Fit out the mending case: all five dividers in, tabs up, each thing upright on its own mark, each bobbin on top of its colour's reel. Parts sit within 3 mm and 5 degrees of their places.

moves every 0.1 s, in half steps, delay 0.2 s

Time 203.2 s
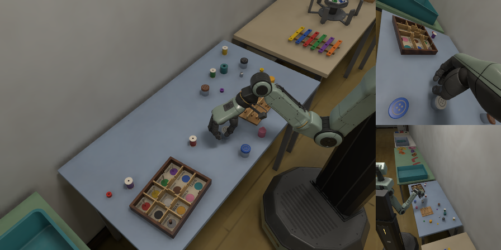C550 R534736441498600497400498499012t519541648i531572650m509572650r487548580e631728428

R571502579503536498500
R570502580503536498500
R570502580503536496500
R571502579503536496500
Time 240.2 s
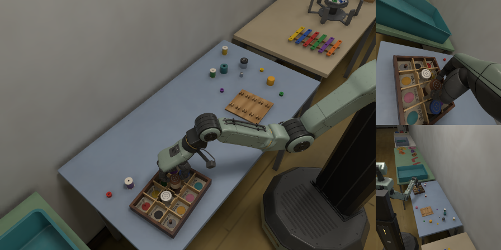C550 R480730383500600500402500482021t519528648i520580650m508554575r487552568e587706408

hold
R501500502
hold
hold
Rt502510499
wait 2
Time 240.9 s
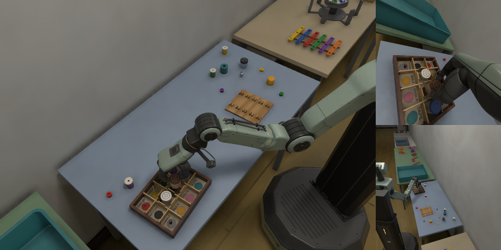C550 R481730383500600500402500482021t520528648i520580650m508554575r487552568e587706409

R500514500499502498500
R500532500
R501540502
R500538500
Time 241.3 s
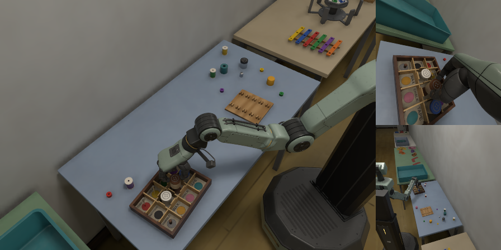C550 R481733383501600500401501483021t520528649i520580650m508554575r487552568e588707409

R502528499
R502514499
R500506500
hold
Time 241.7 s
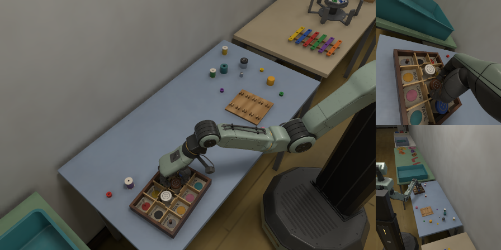C550 R481740383501600500401501483021t520528649i520580650m508554575r487552568e590708409

R500502500
hold
hold
hold
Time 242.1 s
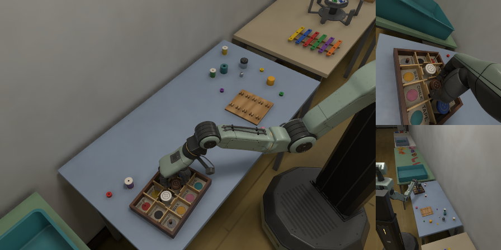C550 R481741383501600500401501483021t520528649i520580650m508554575r487552568e590708409

Rt500505499i500495499
Rt500499500i500499500
Ri500501500
hold
Rt501499500i500501500
R500498500i500501500
R500490500t500495500i499505500m500500501r500500501
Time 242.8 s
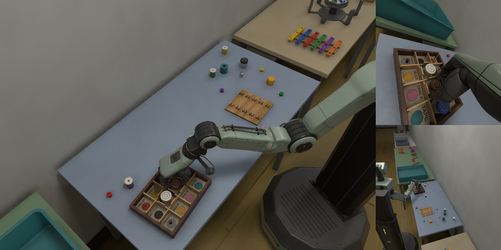C550 R481740383501600500401501483023t520526649i520582650m508554575r487552568e590708409

R501478502t500493500i500507500m500499506r500498505
R503466510t500496500m500498509r500499506
R505462522t499500500m500498509r500499506
R514468550m500500507r500499506
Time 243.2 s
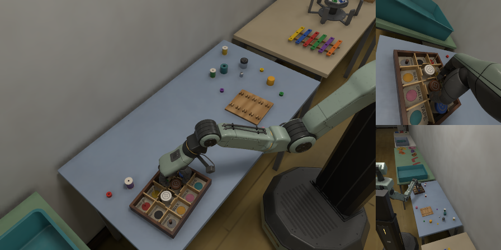C550 R481736384501600500401500483031t520520649i520589650m508553581r487551572e589708409

R522476577499502498500t500502500m500501505r500498505
R525488596499504498500r500498504
R529498603t500501500m500500502
R529504603500502500500
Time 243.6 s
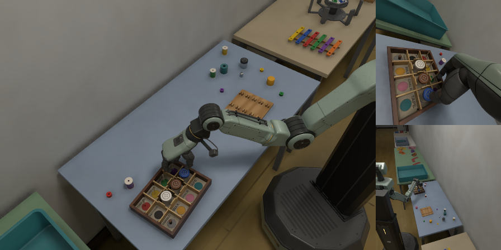C550 R485731399501600499401500485030t520522649i520590650m508553588r487549578e591710416

R528506601500504500500r500500501
R528506604
R529506603502502499500
R528506601502504499500
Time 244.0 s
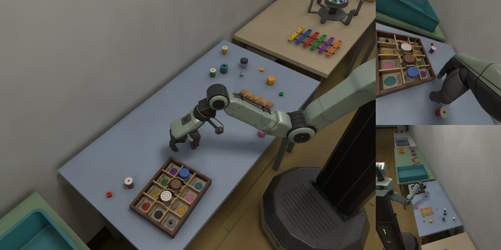C550 R491732422500600499401500487029t520523649i520590650m508552589r487548580e597714426

R528506601
R528504604
R527504602500504500500
R528506601
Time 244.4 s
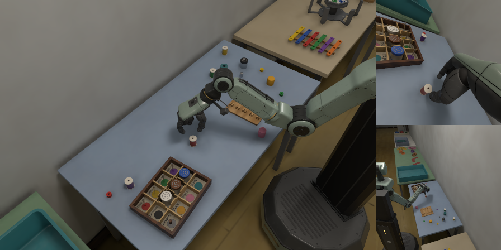C550 R497733445500600499401500488029t520523649i520590650m508552589r487548580e601715435

R528506601502504499500
R529506603
R528504601500504500500
R528504601
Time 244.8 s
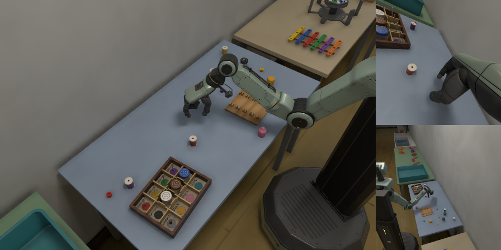C550 R504734468500600500400500491029t520523649i520590650m508552589r487548580e603715444

R529506603502502499500
R529506603502504499500
R527504602
R528504601500504500500
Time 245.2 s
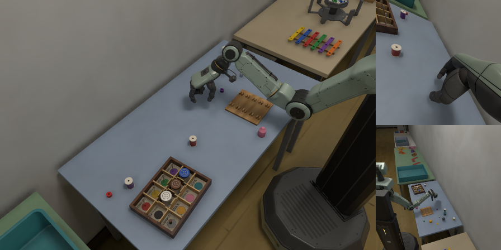C550 R511735493500600499400500494029t520523649i520590650m508552589r487548580e605713454

R529506603
R529506603502502499500
R528504601503504501500
R528504601
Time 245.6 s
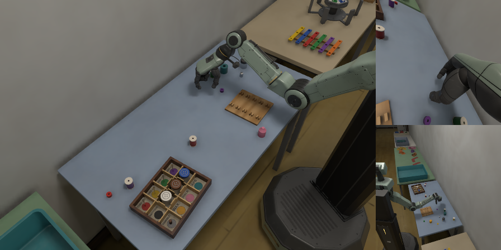C550 R517737516500600499400500496029t520523649i520590650m508552589r487548580e605708465

R528504601
R527504595500504500500
R524504585
R519502563
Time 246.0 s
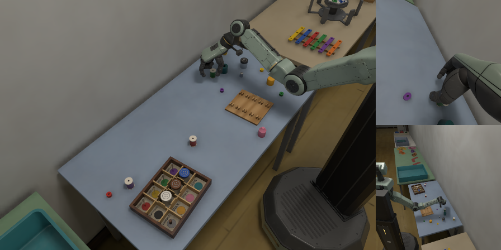C550 R523738538500600499400500498029t520523649i520590650m508552589r487548580e606700477

R513500543503502501500
R507500521
hold
hold
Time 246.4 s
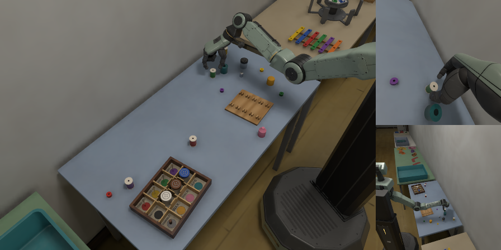C550 R525738546500600499400500499029t520523649i520590650m508552589r487548580e606695484

hold
hold
hold
R497512499t500504500i500495500
R497524499t500505500i500494500
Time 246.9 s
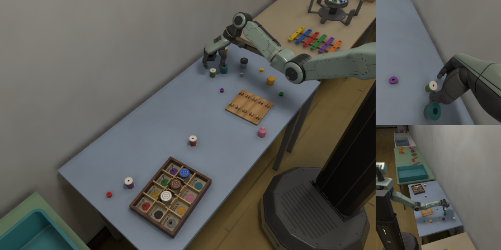C550 R525738546500600500400500499029t520523649i520590650m508552589r487548580e606695483

R499526498t500505500i500494500
R499524498t500505500i500493500
R499518498t500505500i501493500
R500512500t500505500i501493500
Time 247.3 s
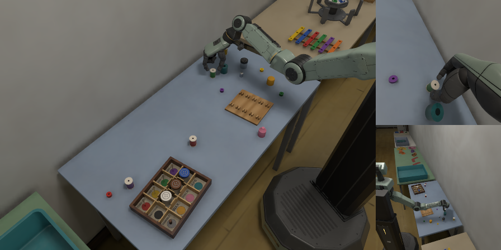C550 R525744546500600500400500499020t520528649i520583651m508552589r487548580e606696483

Rt500505500i501493500
Rt499505500i500493500
Rt500503499i500496499
Rt501507498i501493498m500500498r500500497
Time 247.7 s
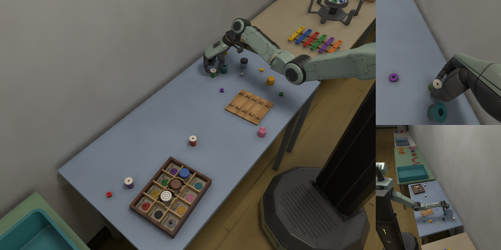C550 R525745546500600500400500499014t520532649i521577651m508552589r487548580e606696483

Rt502511497i502490496m500500496r500500496
hold
R500498496t501513497i501488497m500500496r500500496
R496490484i501489497m500500496
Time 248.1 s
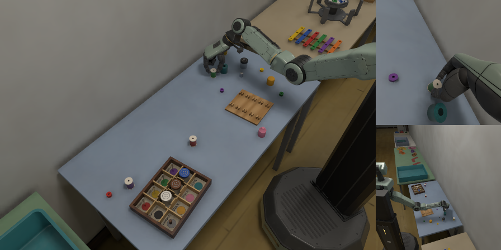C550 R525745546500600500400500499012t520533649i521575650m508552587r487548577e606696483

R489482467500498500500m500500496r500500497
R478478444m500500496r500501497
R470480421500496500500
R466484409m500500496r500501497
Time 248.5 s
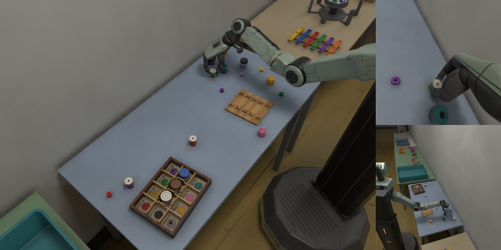C550 R523743541500600500400500498012t519533649i521575650m508552582r487549573e606699478

R464488406500496500500
R465488403m500501497r500501497
R465488403499496498500
R465490403499496498500
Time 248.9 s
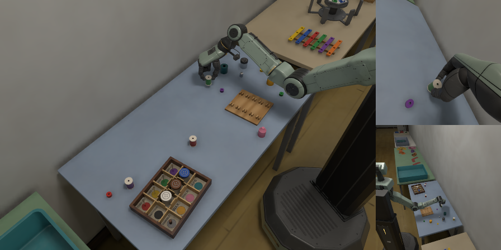C550 R515739521500600500400500496012t519533649i521575650m508553578r487550570e605706467

R465490403498496501500m500501499r499501499
R463488404498496501500
R464488406500496500500
R466488405500496500500
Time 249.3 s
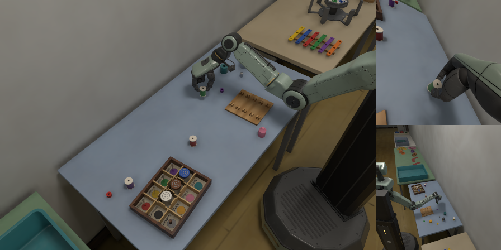C550 R508737499500600500400500493013t519533649i521575650m508554576r486551568e602710457

R465488403498496501500
R465490403
R465490403497496499500
R465488403
